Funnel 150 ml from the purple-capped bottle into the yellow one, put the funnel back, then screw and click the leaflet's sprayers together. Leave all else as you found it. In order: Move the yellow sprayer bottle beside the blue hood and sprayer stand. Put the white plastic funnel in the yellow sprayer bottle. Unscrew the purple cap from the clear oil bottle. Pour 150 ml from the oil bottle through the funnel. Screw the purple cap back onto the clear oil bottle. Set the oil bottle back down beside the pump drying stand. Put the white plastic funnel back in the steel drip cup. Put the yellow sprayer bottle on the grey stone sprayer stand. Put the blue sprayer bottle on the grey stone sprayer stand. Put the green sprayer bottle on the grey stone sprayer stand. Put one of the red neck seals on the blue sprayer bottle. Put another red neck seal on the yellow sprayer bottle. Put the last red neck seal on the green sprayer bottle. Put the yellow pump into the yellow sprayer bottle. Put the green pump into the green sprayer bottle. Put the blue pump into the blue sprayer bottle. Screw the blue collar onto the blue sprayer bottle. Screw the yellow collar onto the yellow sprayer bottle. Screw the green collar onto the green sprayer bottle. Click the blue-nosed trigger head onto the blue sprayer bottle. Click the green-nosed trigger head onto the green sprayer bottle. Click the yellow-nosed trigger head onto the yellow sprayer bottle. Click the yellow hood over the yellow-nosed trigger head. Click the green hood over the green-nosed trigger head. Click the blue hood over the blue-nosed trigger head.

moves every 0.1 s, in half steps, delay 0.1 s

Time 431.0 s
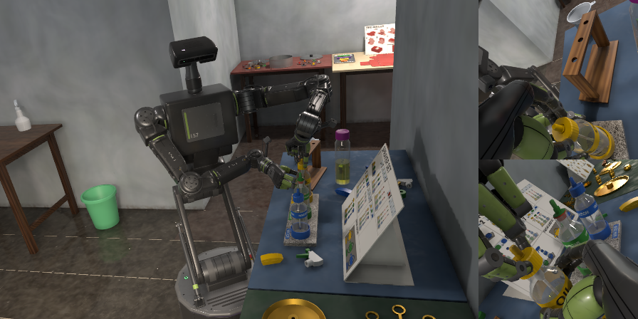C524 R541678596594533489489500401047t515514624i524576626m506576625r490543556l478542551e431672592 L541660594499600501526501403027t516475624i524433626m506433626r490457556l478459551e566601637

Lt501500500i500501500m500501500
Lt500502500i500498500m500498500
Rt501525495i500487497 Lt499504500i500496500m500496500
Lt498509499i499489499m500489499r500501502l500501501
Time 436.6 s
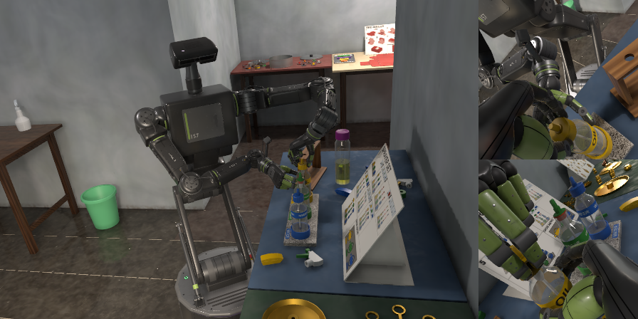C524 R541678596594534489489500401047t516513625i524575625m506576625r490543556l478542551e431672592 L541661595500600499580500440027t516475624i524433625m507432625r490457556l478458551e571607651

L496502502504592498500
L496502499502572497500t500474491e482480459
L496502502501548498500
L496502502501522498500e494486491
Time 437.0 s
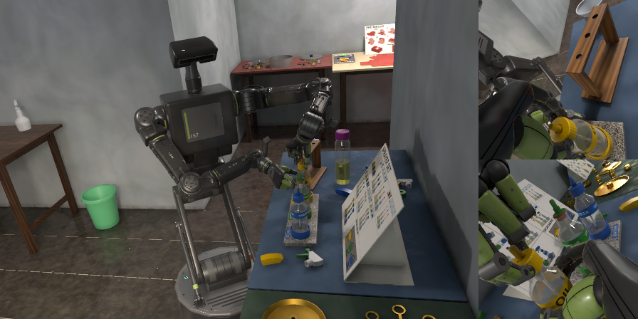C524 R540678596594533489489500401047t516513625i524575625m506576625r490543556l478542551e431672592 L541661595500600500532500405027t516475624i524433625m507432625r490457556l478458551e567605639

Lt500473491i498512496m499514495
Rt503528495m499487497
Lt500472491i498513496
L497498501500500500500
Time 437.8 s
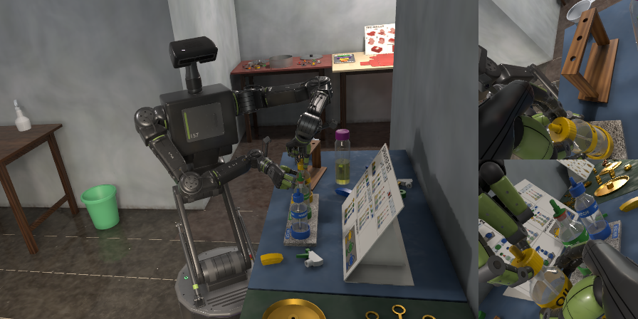C524 R541678596594533490489500401047t515513625i524575625m505576625r490543556l478542551e431672592 L541661595499600500527500404027t516475624i523433625m506432626r490457556l478458551e567603638

hold
hold
hold
L496498502t500478494i499510497m500511496
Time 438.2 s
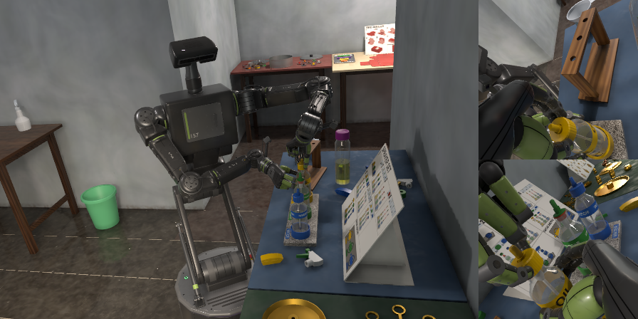C524 R541678596594533490489500401047t515513625i524576625m505576625r490543556l478542551e431672592 L541661595498600500527501404027t515475624i523433625m506432626r490457556l478458551e567603638

Rt502528494 Lt500493498i500503499m500504499
Lt500501500i500499500m500499500
Lt500503500i500497500m500497500
Lt500504500i499495500m500495500
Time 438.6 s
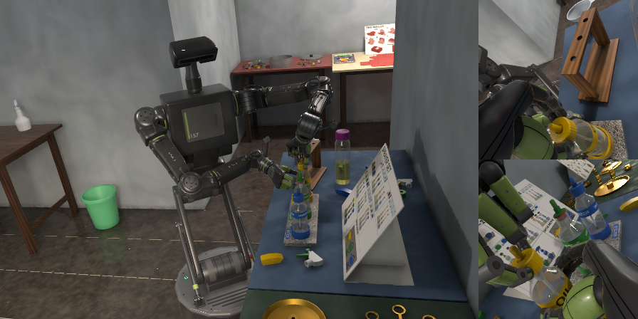C524 R541678596594533490489500401047t515514625i524576625m505576625r490543556l478542551e431672592 L541661595498600500527500404031t516477624i524432625m506431626r490457556l478458551e567603638

Lt499510500i500488500m500489500r500500503l500502504
Li500490500m500491500r500501504l500501503
Rt502527495 Lt499505500i500494500r500502507l501502506
Lt500501500i500499500m500499499r500501504l501500503
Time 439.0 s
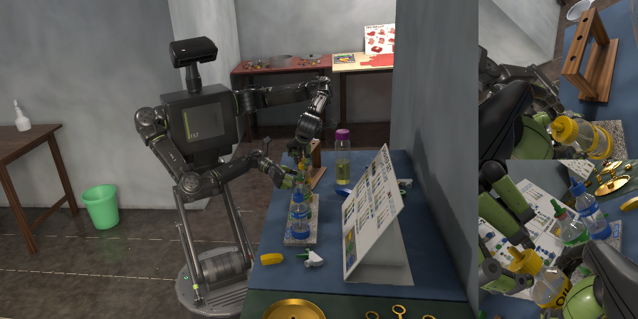C524 R541678596594533490489500401047t515514625i524576625m505576625r490543556l478542551e431672592 L541661595499600500527500404051t515486624i523421625m506421626r490458559l478459554e567603638

Lr500499503l500500503
L499498502499496497500r500500502l500500502
Rt502526495m500488497 L497500501499478497500r500500502
L496502502499452497500
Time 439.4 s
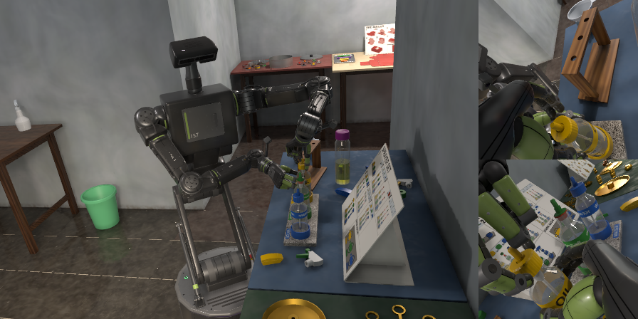C524 R541678596594533490489500401047t515513625i524576625m505576625r490543556l478542551e431672592 L541661595500600500530500405051t515486624i523421625m506420625r490459564l478460558e567603638

L498500503500422500500r500500501l500500501e516508540
L501498503500398500500r500501501
L501498503498386499500e523512579
L498498503498386499500r500501501l501501501
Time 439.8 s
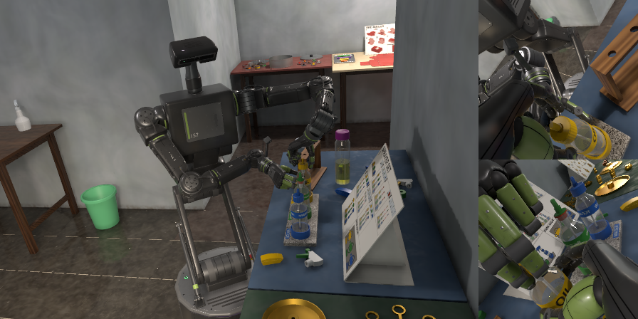C524 R541678596594533490489500401047t515513625i524576625m506576625r490543556l478542551e431672592 L541662595501600501580500441051t515486624i523421625m506420625r490459565l478460559e570605646

L497496501497386501500e516512601
L497496501497384501500
L498498503497386501500
L499498502497388501500
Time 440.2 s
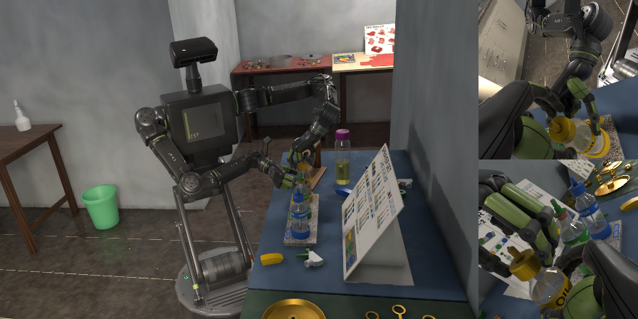C524 R541678596594533490489500401047t515513625i524576625m506576625r490543556l478542551e431672592 L541662595501600501598499522051t515486624i523421625m506420625r490460566l479461560e573608666

L497496501497394501500
L494496501497402501500
L494496501498410499500
L496496502498414499500
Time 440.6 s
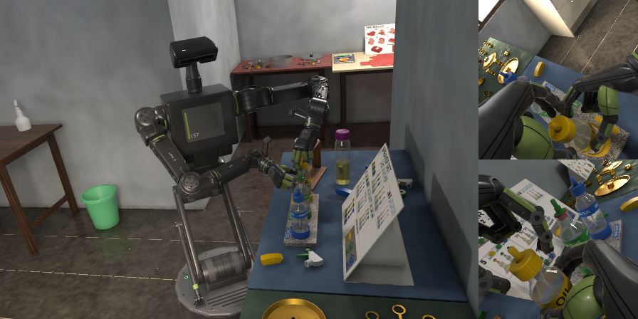C524 R541678596594533490489500401047t515513625i524576625m506576625r490543556l478542551e431672592 L541662595500600501555499584051t515486624i523421625m506420625r490460566l479461560e572613685

L497496501498416499500
L496496499497424501500
L496496499497436501500
L497498501498460499500
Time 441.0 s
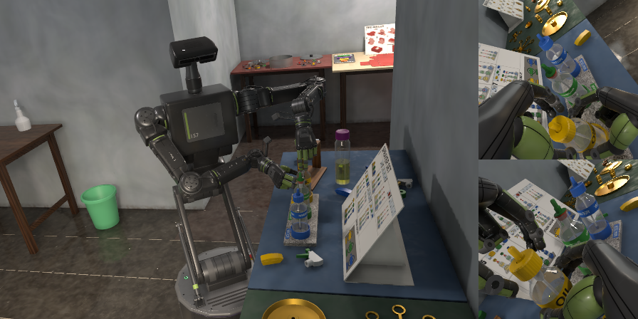C524 R541678596594533490489500401047t515513625i524576625m506576625r490543556l478542551e431672592 L541662595500600501499499600051t515486624i523421625m506420625r490460566l479461560e571615689

L498498499500484500500
L497498501500496500500
hold
hold
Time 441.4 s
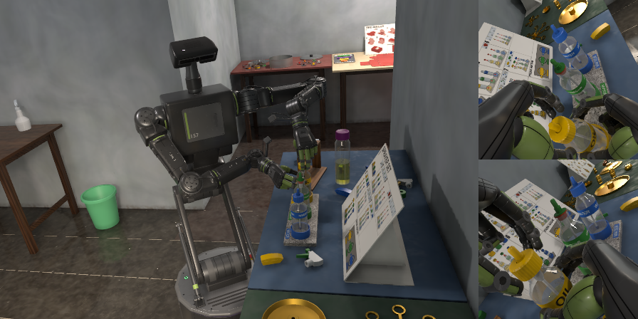C524 R541678596594533490489500401047t515513625i524576625m506576625r490543556l478542551e431672592 L541662595500600500487500599051t515486624i523421625m506420625r490460566l479461560e571615688

Lt500496500i500503500m500503500
Lt500488500i500512500m500511500
Lt500488500i500512500m500511500
Lt500489500i500510500m500511500
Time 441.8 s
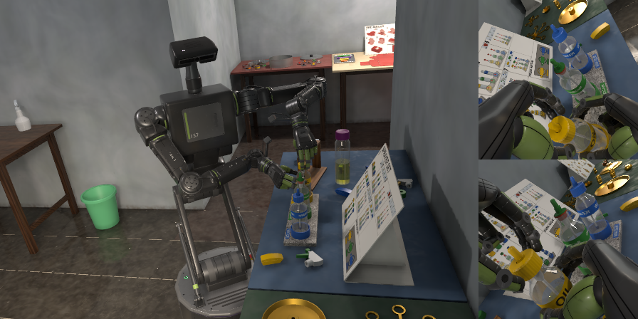C524 R541678596594533490489500401047t515513625i524576625m506576625r490543556l478542551e431672592 L541662595500600500487500599037t515479624i524428625m506427625r490460566l479461560e571615688

Lt500495499i500502499m500502499l500500499
Lt501482495i499508498m499507497r500500498l500500498
Lt503470488i498514495m499513494r500500497l501500497
Lt503469488i498516495m499515494r500500497
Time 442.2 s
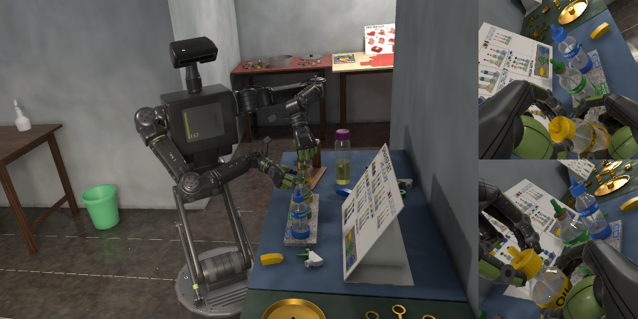C524 R541678596594533490489500401047t515513625i524576625m506576625r490543556l478542551e431672592 L541662595500600500487500599029t515474624i524431625m506430625r490460565l479461558e571615688

L498496499500502500500t503468488i498518495m500518494r500500497l501499497
L497496501500516500500t502470489i498517495m500517494r500500497
L499498502500536500500t501478493i498512497m500513496r500500497l500500498
L499498502501558498500m500512496r500500497l500500498
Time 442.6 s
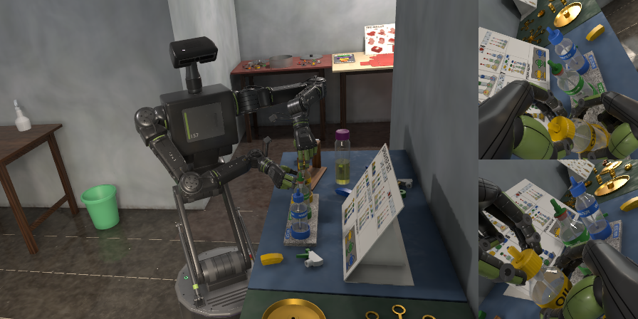C524 R541678596594533490489500401047t515513625i524576625m506576625r490543556l478542551e431672592 L541662595500600500495500600027t516474624i524433625m506431625r490460561l479460555e571615688

L499500502503574499500t501476493i498512497l500500498
L499500502502584501500t501473491i498514496m500514495r500499497l500499498
L500500500502588501500t502470489i498516495m500515494l500499498
Re502498501 L498502499500592500500t502469488m500516494e510478454
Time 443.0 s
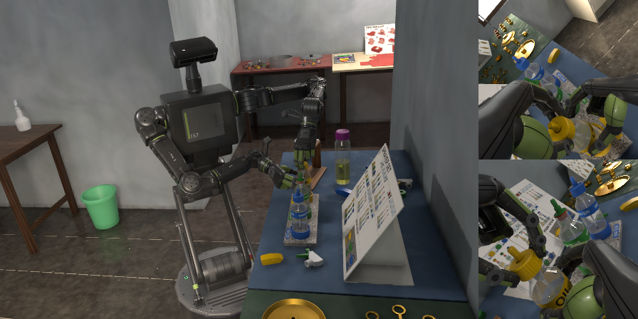C524 R541678596594533490489500401047t515513625i524576625m506576625r490543556l478542551e431672592 L541662595501600501550499587028t516474624i524432625m506431625r490460558l479460553e571615688

L497502501502596501500r500499499l500499499
L499502502503600499500t502468488
L497502501503602499500r499498499l500499499
L497502501503600499500e498474407
